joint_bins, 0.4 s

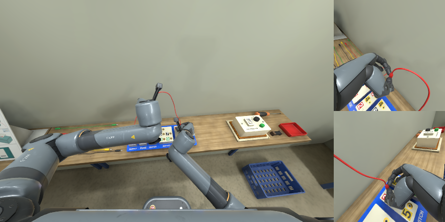R joints -3 15 -44 114 -34 -77 131, 510 -81 64, 58 42 -70, 42 -89 -18, 0, tips 17 34 108, 25 55 110, 6 45 63, -14 44 56. L joints 43 44 -61 133 9 -108 158, 528 69 229, 60 -40 -69, -42 -90 16, 0, tips 17 -35 108, 25 -56 110, 6 -46 63, -14 -43 56. Torso joints 722. Base. Head 0 48. Camera 129 0 626, 67 0 -74, 0 -100 0

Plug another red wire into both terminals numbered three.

128 128 128 127 128 129 129 0 128 128 128 128 128 128 128 128 128 128 128 128 128 128 128 128 128 128 128 0 127 129 129 128 128 127 128 128 128 128 128 128 128 128 128 128 128 128
